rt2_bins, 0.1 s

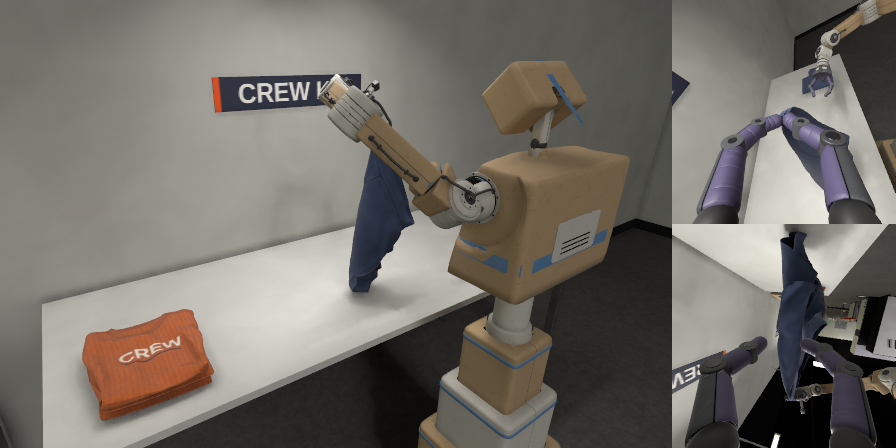R 471 -202 1119, 26 93 -25, -97 25 -7, 39, tips 0 -28 146, 0 27 147. L 481 122 1441, 27 -87 -42, -90 -7 -43, 0, tips 0 6 146, 0 -9 145. Base. Camera -554 991 1633, 77 -52 -37, -56 -83 1

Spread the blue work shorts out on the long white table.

0 128 128 128 128 128 128 177 128 128 128 128 128 128 128 128 128 128 128 128 255 128 128 128 128 128 128 128 128 128
